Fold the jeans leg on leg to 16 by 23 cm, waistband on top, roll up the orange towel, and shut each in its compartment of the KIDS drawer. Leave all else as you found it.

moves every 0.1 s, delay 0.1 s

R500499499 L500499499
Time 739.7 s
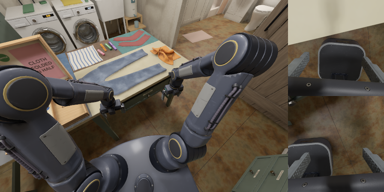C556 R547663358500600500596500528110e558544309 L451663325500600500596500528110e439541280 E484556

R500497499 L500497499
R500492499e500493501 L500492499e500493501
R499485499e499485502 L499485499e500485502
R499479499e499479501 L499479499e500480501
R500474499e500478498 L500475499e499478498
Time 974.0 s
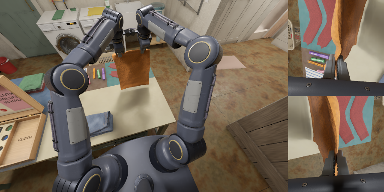C556 R495606410491594533473466590005e546554326 L460606400490594533527534410004e441563307 E484556

R506518477 L505518477
R507518474 L506518474
R507517474e514494489 L506518474
R507516476499500500500e512495491 L506516475499500500500
R507516476498500499500 L507516475498500499500
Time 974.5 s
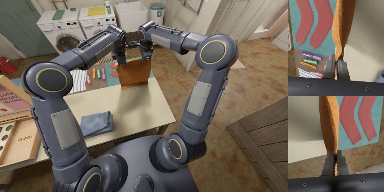C556 R498616401491594533474466590005e553550320 L463616391490594533527535410004e434556300 E484556

R507515475 L507515476
R507515475499500499500 L506515476499500500500
R507515476498500500500 L506516475498500500500
R507517477 L506517476
R506518477499500499500 L506518477499500500500
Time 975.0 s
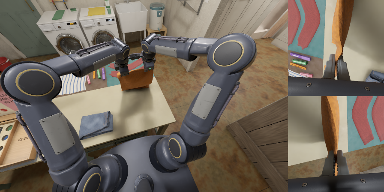C556 R501625388491595531473468591005e557546314 L467625378491595531527532409004e431552295 E484556

R506518477499500499500 L506518477499500500500
R506518478 L505518478499500499500
R507519478498500500500 L506519478499500499500
R506518478 L505519478498500500500
R506519478499500499500 L505519478
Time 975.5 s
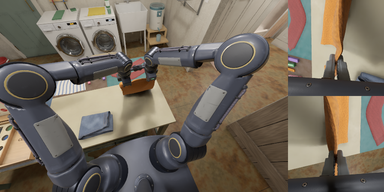C556 R505636376492596528473471592005e560544310 L470636366492596528527529408004e431549291 E484556

R506519478499500499500 L506519478499500500500
R506519478 L506519478499500499500
R506519479498500499500 L505519479
R505519479 L505520479499500500500
R505520478 L506520479498500500500
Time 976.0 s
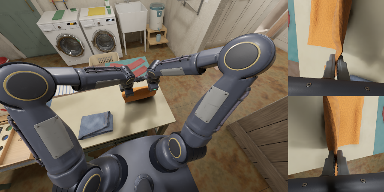C556 R508647365493596525473474593005e560544308 L474647354493596526527527408004e433548291 E484556

R506520478499500500500 L506520478
R506519479498500500500 L506519478498500499500
R506519478497500499500 L506519478498500499500
R506519477497500499500 L506519478497500499500
R506519477497500499500 L506519477497500499500
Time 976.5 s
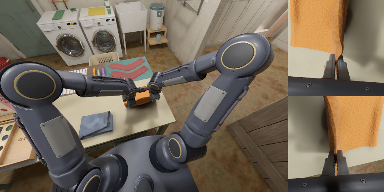C556 R511658353493597522473477593005e559544309 L477658343493597523527524407004e436549292 E484556

R506519477497500499500 L506519477497500499500
R506519477 L506519478
R506519478498500499500 L506520478497500499500
R506519478497500499500 L506520477497500499500
R506520478496500499500 L505520478497500499500
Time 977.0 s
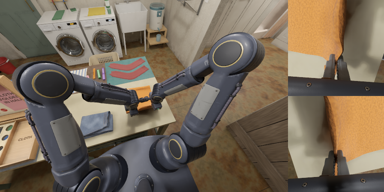C556 R515668342495598518472481594005e556545312 L480669332495598518528519406004e442550295 E484556

R506520478496500499500 L505520478496500499500
R506520478496500498500 L506519478495500499500
R506521477493500497500 L506521477493500498500
R506521478491500497500e494515522 L506520478491500497500
R505517482492500498500 L505517482491500497500
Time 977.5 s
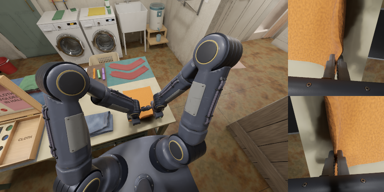C556 R518679331498599510472490595005e548548320 L483680321497599510528511405004e448554299 E484556

R503512487494500498500 L503512487493500498500
R502506492496501499500 L501506492
hold
hold
hold
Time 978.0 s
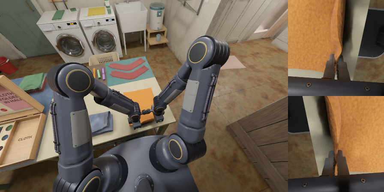C556 R520685325500600500473500596005e548553325 L485685315500600501528501404004e447559304 E484556

hold
R499501499498499499500 L499500499498500500500
R499503499497499498500 L499501499496500499500
R499503499497500498500 L499502499496500499500
R500503499497500499500 L499502499496500499500
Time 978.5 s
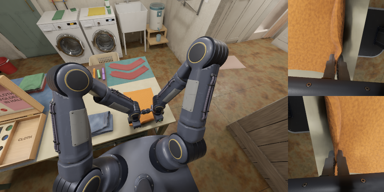C556 R520686325501600497472503596005e548554327 L485686315501600498528497404004e445560305 E484556

L499501498497500499500
R500500499499500500500
hold
L500500499
R500501499500500500516 L500500499500500500517
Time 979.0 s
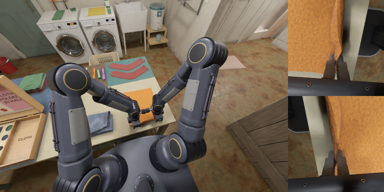C556 R520686325502600495472505596005e549555328 L485686315502600495528494404004e443562307 E484556

hold
hold
hold
hold
R499499498
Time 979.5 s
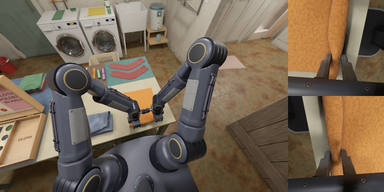C556 R520686325502600495472505596021e549556328 L485686315501600495528494404021e443562307 E484556

hold
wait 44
R500500500 L499500500
R499500501 L499500501
R499500502 L499500502
R499499503 L499500503
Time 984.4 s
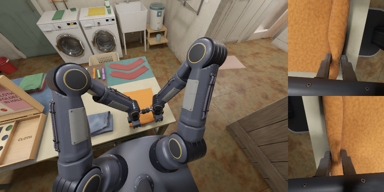C556 R520687325502600495472505596021e549556328 L485686315502600494528494404021e443562307 E484556

R499499503 L499499502
L499499501
R499500500 L499499500501500500500
hold
L500500499
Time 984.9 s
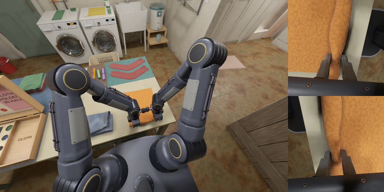C556 R519687327502600495472505596021e550556329 L484686317502600495528495404021e442562307 E484556

hold
hold
hold
R500499501501500500515 L499499500501500501515
R500498503502500500500 L498499502502500501500
R500498504503500501500 L497498503503500501500
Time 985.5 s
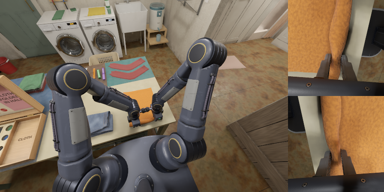C556 R519687327502600495472505596021e550556329 L484686317501600496528495404021e443562307 E484556

R499497505504501501500 L497497504503500501500
R499496505503501501500 L498496504
R499495504 L498495505501500500500
R498496504 L498496505501500500500
R498496504 L498496504
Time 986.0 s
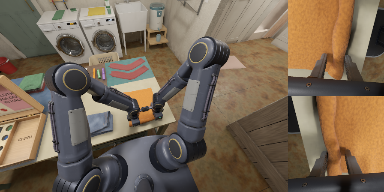C556 R519685330500600500473500596036e550554327 L483685320500600499528499404036e443561306 E484556

R498497505 L498497504
R498498505 L498498505
R498499505 L498499505
R498499505 L498499506
R498499505 L498499505
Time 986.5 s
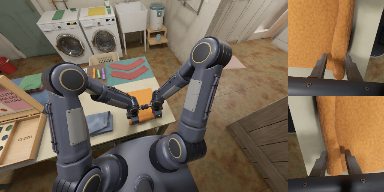C556 R518684333500600500472500596036e551555327 L482684323500600500528500404036e441561306 E484556

R498499505 L498499505
R498499505 L498499505
R498499505 L497500506
R498500505 L497500505
R498500506 L498500505
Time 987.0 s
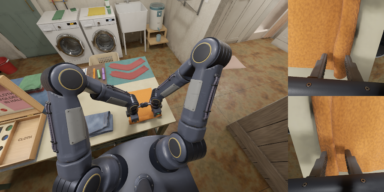C556 R517684336500600500472500596036e552555328 L481684326500600500528500404036e439562307 E484556

R498499505 L499499504
R499499503 L499499503
hold
hold
hold
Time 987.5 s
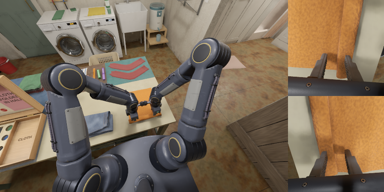C556 R517684339500600500473500596036e552556328 L481684328500600500528500404036e439563307 E484556

R499500500 L499500500
R498500502 L499500502
R498499504 L498500504
R498499505 L498499505
R497499505 L498499506
R497499505500499500500 L498499506
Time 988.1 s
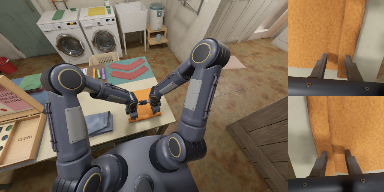C556 R516684341500600500473500596036e553557329 L480684330500600500528500404036e438563308 E484556

R498499504 L498500504
R499500503 L499500502
R500500501501500500500
L500499500
hold
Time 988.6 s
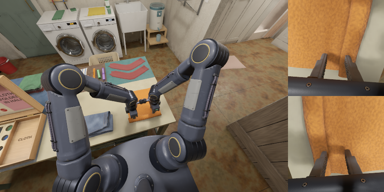C556 R515684343500600500472500596036e553558330 L479684332500600500528500404036e437564308 E484556

hold
R500494499500500500516
R500490498
R500490496
R501493493
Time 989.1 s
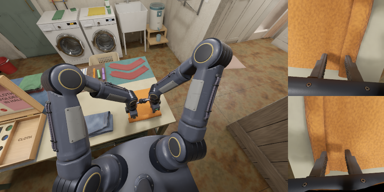C556 R515681343500600500472500596037e554556328 L479684332500600500528500404036e437564308 E484556

R503496488
R504498483
R504499483
R502499486
R501499491499501500500
